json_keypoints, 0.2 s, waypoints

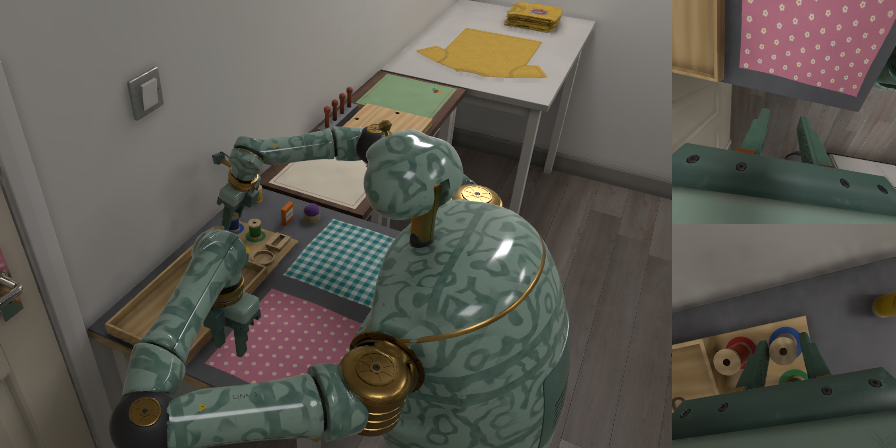R 722 -233 42, 31 0 -95, 0 -100 0, 39. L 433 181 132, -1 1 -100, -100 1 1, 36. Base. Camera -88 808 1004, 36 -71 -60, -89 -45 1
{"right": {"points": [684.2, -233.0, 156.5, 721.6, -203.4, 42.6, 721.4, -262.0, 42.4]}, "left": {"points": [433.9, 180.5, 251.5, 405.2, 181.6, 131.7, 460.8, 181.3, 131.3]}, "base": [0.0, 0.0, 0.000]}

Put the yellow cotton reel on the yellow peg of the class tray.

{"right": {"points": [693.9, -273.3, 195.2, 735.2, -251.5, 80.9, 723.5, -308.2, 80.5]}, "left": {"points": [434.4, 180.2, 250.8, 405.7, 181.0, 131.1, 461.3, 180.8, 130.6]}}
